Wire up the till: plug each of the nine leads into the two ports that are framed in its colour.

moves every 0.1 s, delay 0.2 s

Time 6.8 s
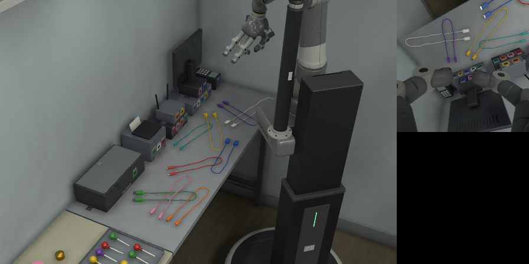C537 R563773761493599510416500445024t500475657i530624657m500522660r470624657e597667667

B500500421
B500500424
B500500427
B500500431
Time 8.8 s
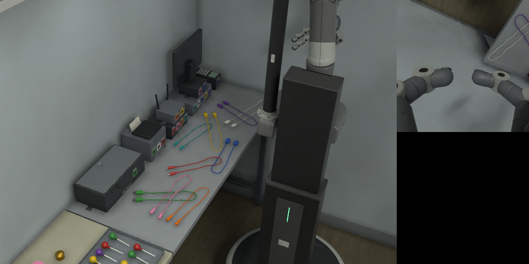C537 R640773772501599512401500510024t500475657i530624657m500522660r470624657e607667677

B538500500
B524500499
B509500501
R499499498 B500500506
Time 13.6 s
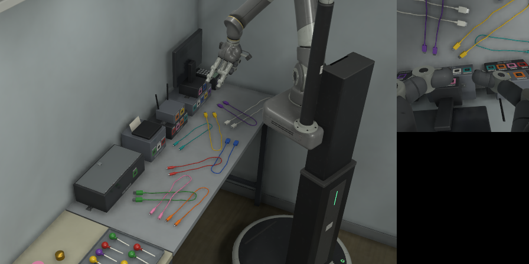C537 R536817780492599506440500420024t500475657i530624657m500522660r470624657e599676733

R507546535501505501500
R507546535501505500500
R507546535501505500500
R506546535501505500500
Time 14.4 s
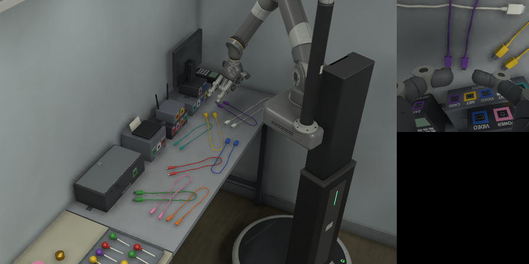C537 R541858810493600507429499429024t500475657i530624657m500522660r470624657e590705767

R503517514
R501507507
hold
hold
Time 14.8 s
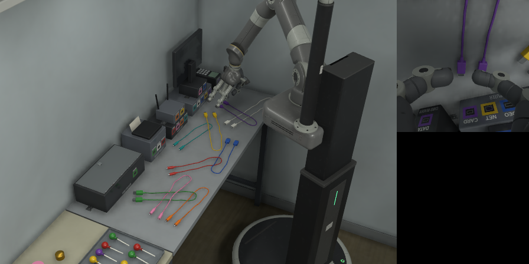C537 R543868818493600507427500432024t500475657i530624657m500522660r470624657e588717774

hold
hold
R500506500499498499500t500504500m500496500
R500512500498495498500t500505500m500495500
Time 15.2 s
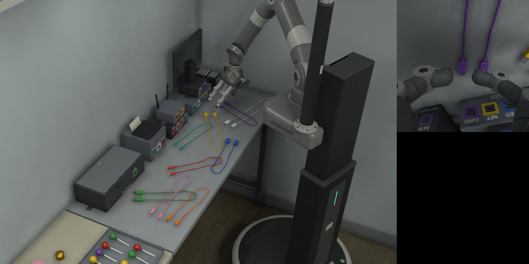C537 R543868818493599508427500432024t500475657i530624657m500522660r470624657e588718775

R499519500498492498500m500495500
R499522501498491498500t500499500m500499500
R499521500499494499500t500501499i500498502m500497498r500498502
R499518500t500502500i500501500m500499500r500501500
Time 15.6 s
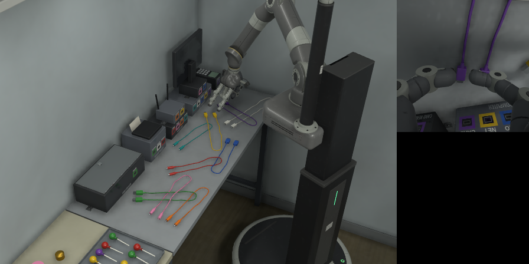C537 R543875818495600504433500425015t500479657i530624657m500518660r470624657e588723777

R500514500t500501500i500499500m500498500r500499500
R500510500500500500500t500502499i500497502m500496499r500497502
R500507500t500501500i500500499m500499500r500500499
R500504500t500501501i500503497m500501501r500503497
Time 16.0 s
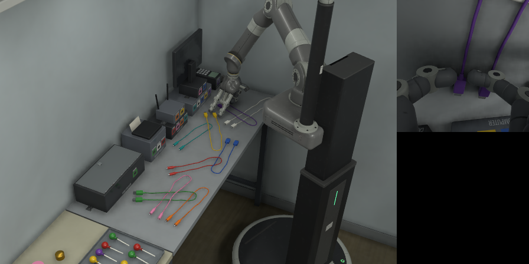C537 R543882818496600503436500423013t500480657i530622659m500516659r470622659e586730780

Ri500504497r500507494
Rm500502501
Ri500504496r500505496
Rt500505500i500504496m500495500r500502498
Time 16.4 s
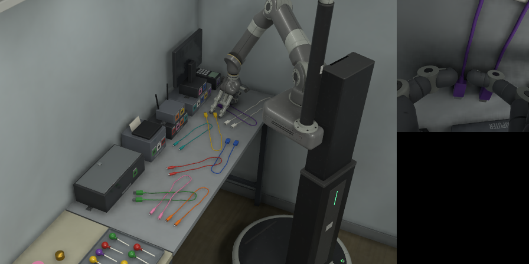C537 R543883818495600503436499423012t500481658i530621661m500516660r470621660e587731780

hold
Rm500495500
Rt500504500m500495500
Rm500495500
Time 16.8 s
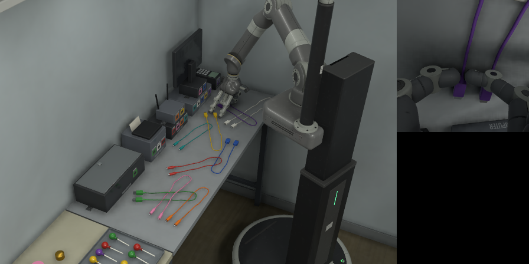C537 R543883818495600503436499423004t500485658i530621660m500512660r470624657e586731780

Rt500504500m500495500
Rt500500499i500503497m500498499
Rt500503498i500501499m500495497r500496503
R500499500i500498501m500494497r500493506
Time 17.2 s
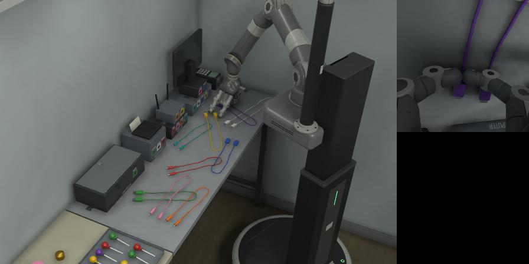C537 R543883818495600503436499423000t500487658i530621660m500509661r470624657e586731780

R501494500i500497503r500492506
R501489500i500497503r500492506
R500487500i500497502r500492506
R499490500t500502499i500497502m500496498r500492505
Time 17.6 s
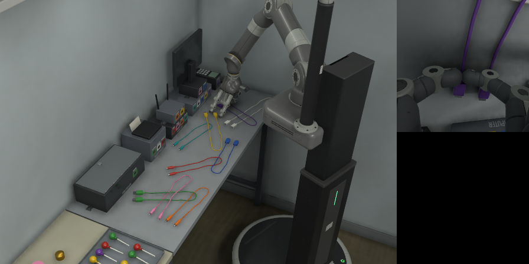C537 R543882818496600503436499423000t500487658i530617664m500509660r470617663e587730780

R500495500r500493504
hold
Ri500504497r500499501
hold
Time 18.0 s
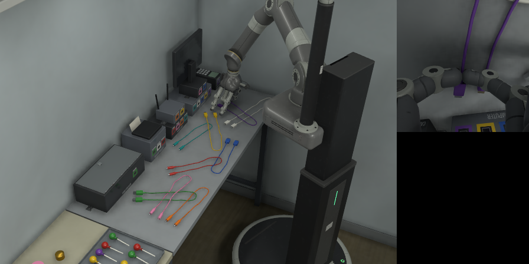C537 R543878818496600503436500423000t500487658i530610669m500509660r470607669e587727779

R500498502500499500500
R500493505501498501500
R501486512503498504500
R503480519504496506500
R504477527504494506500
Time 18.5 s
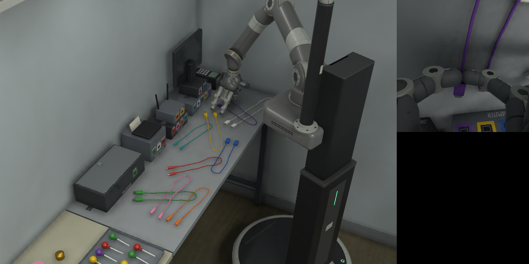C537 R543877819495600504437500422000t500487658i530611668m500509660r470607670e588726779

R503478535503492506500
R501488540501491503500r500499501
R501501543498491498500t500503499i500503498r500498501
R498511541497491495500i500502499m500495497r500497502
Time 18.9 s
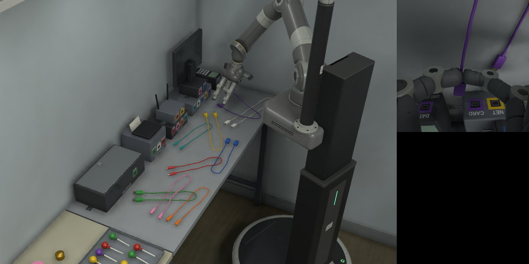C537 R544867830486599509444499417000t500487658i530611668m500509660r470607670e599724780

R497516537496492493500i500501499r500497502
R498515528497494493500t500503498r500499501
R498511519498497495500r500500499
R498506510500499497500i500499501r500502498
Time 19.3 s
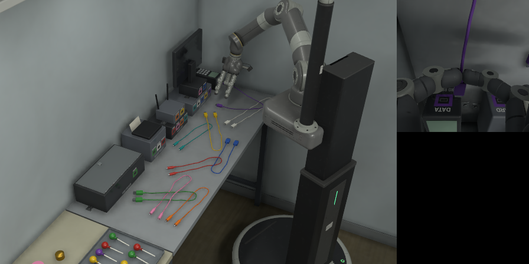C537 R544871848491600502456498410000t500487658i530612667m500509660r470605672e598741785

Ri500498501r500501499
Ri500498501r500500501
R500500500t500502499i500500499m500496498r500500501
Ri500498501r500501500
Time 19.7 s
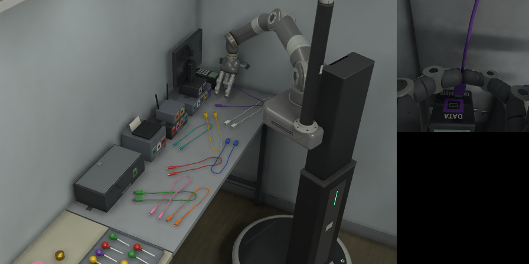C537 R543874853496600500459498409000t500487658i530611668m500509660r470605671e593749786

R499500501i500497502r500501499
R498500502501500502500r500502498
R496500504502500504500
R496500506502500505500
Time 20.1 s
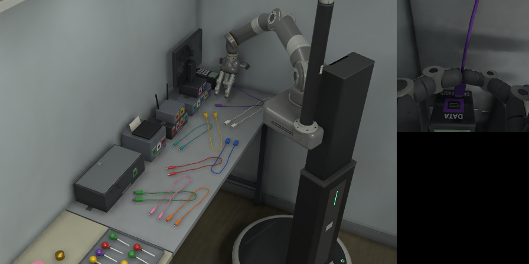C537 R543874853496600500458499409000t500487658i530609669m500509660r470606671e593749786

R496500506502500505500
R496501504
R495500504i500499500m500495497r500499501
R495499504500500501500t500503498i500498501r500497502
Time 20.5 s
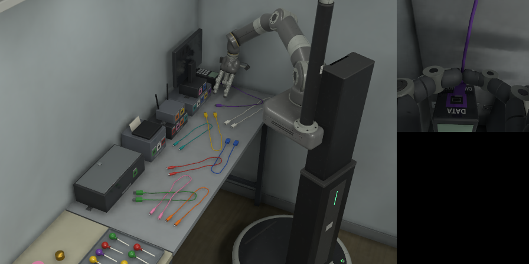C537 R541874855490599503458498409000t500487658i530607670m500509660r470607669e595750787

R496499504i500497502r500496502
R497499503i500498501
R497499503i500499500r500501500
R497499503i500502499
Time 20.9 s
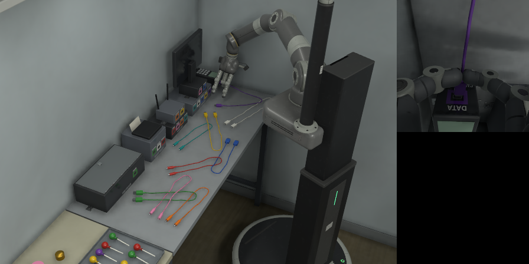C537 R539874856489599504458499409000t500487658i530605671m500509660r470605671e595751787

R496499503i500503498r500502499
Rr500501499
hold
R498499502
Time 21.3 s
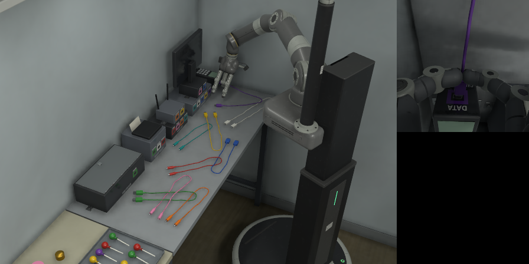C537 R539874856489599504458499409000t500487658i530606670m500509660r470606671e594751787

R500499501
R501500500
R503500499
R504500499
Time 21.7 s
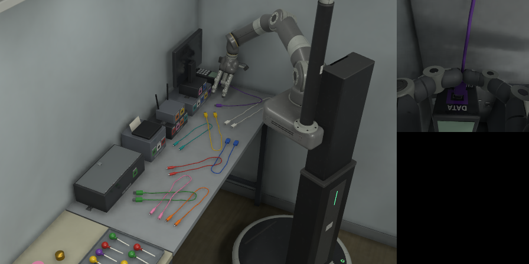C537 R539874856489599504458499409000t500487658i530607670m500509660r470607670e595751787

Rr500499500
Ri500499501r500498501
Rr500499501
hold
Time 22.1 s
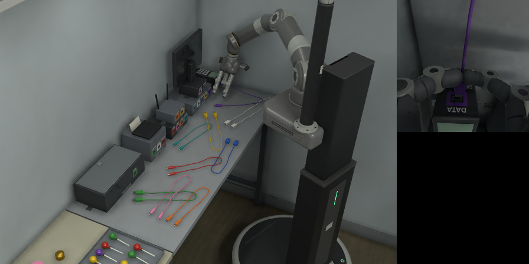C537 R540875856489599504458499409000t500487658i530607670m500509660r470606670e595750787

R501499500500501499500i500501500r500501499
R501498501499501498500i500501499
R500497501499500498500r500502499
R499497502499500497500r500501500
R498497503
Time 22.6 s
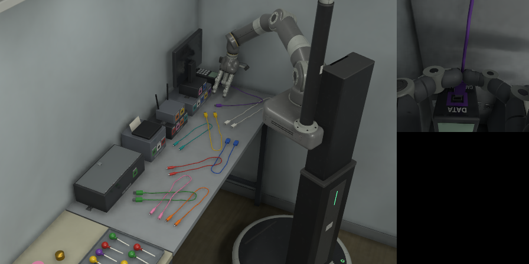C537 R540874856490599503458499409000t500487658i530607670m500509660r470606670e595750787

R497498504
R497499503
R497500503i500501500r500500499
R497500503t500503498i500500501m500494497r500499500
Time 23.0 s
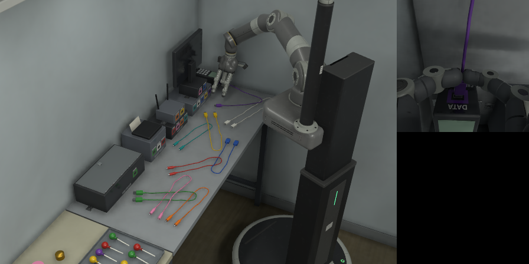C537 R539874857493600503457499410000t500487658i530607670m500509660r470607670e592751786

Ri500497502m500493496r500498501
R497499502t500504498i500495503m500492496r500495503
Rt500504497r500493504
Ri500495503r500493504
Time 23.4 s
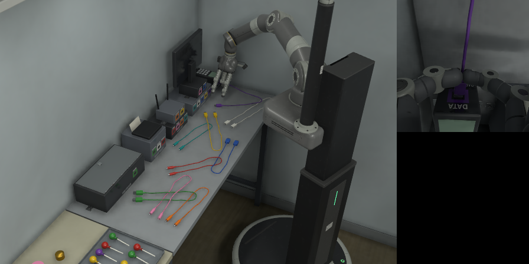C537 R539874857493600503457500410000t500487658i530606671m500509660r470605671e591751786

R498500503t500504498i500495503r500494503
R498500504500498501500t500503498m500493497
R497500505m500494497
R496500506501498500500i500500499r500501500
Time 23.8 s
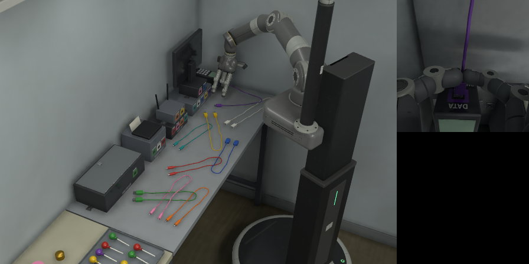C537 R539874857493600503457500410000t500488658i530600674m500509660r470598675e591752786

R494500506504497499500t500502498i500502498r500503498
R493499505506497499500m500494497r500505498
R492497504505497499500i500504498r500505497
R488497503503498499500i500504498m500495498r500505498
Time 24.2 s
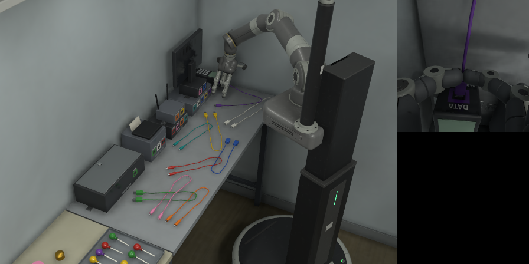C537 R539874858494599508459505409000t500488658i530600674m500509660r470599674e591750786

R486497503i500504498r500504498
R485497502r500503498
R485498502i500502499
R485498502i500502499r500502499
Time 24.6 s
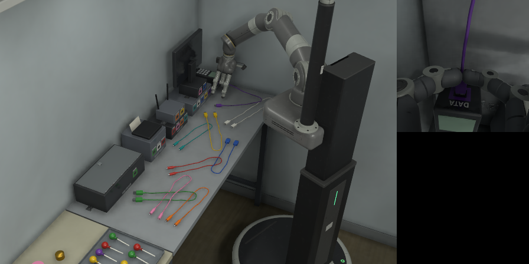C537 R538874858495599512459509409000t500487658i530604671m500509660r470605672e589748785

hold
Rr500501499
hold
hold
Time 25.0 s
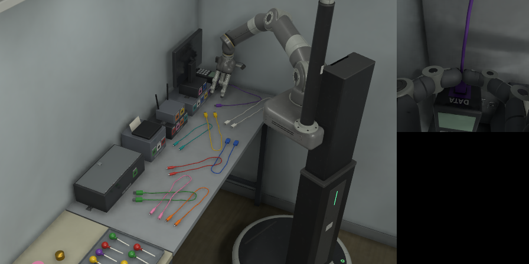C537 R537873859495599512459509409000t500486658i530606670m500508660r470607670e588748785

R488500501
hold
R490500501
R493501501
R497501500i500501499r500501500
R500501500
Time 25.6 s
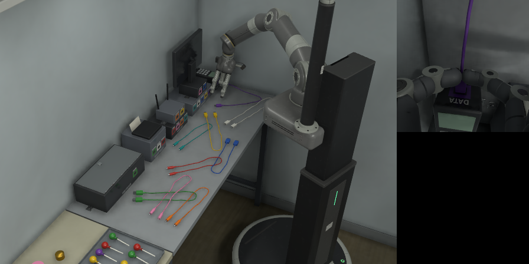C537 R537873859495599512459509409000t500486658i530606670m500508660r470607670e589748785

R500501500
Rt500503499i500503499m500497498r500501499
R499501499t500500499i500509494m500501499r500508495
Rt500497500i500514490m500505500r500514489
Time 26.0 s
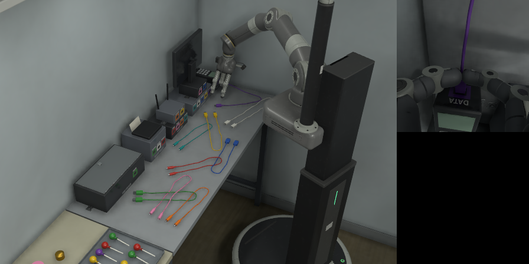C537 R537874859494599513460509409000t500486658i530607670m500508660r470608669e589748785

R498501498t500496500i500513490m500507500r500514489
R499500498t500496500i500509492
Rt500496500
Ri500502498m500501500
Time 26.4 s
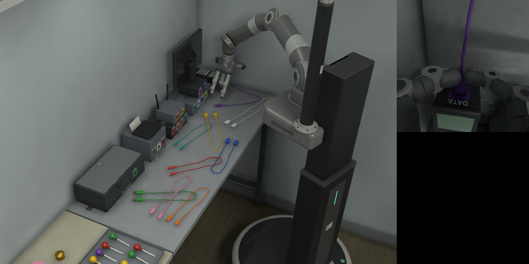C537 R537874858495599512461509409005t500485658i530621660m500513660r470620661e589748785

R500500500i500503497
Ri500503497
Ri500505496
hold
R500498501
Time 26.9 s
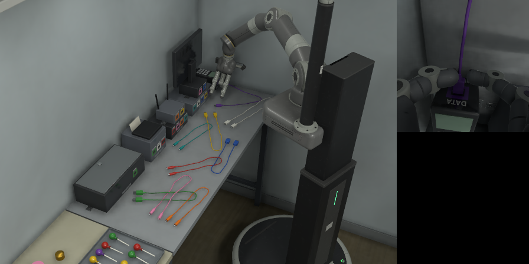C537 R537874858494599512461509409010t500482657i530620661m500515660r470624657e589748785

R501496500
R503491499t500491501m500507500
R505485497t500489501i500502498
R506482491499497501500t500489501
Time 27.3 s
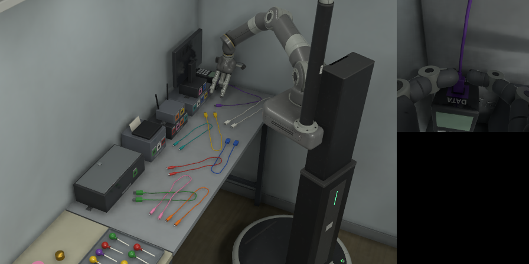C537 R537873858494599512461509408011t500482658i530624658m500516660r470624657e589747785

R506481481498494502500t500492500
R502486468496490502500t500497500
R497492457495486502500t500503500
R493499450494483502500t500504500
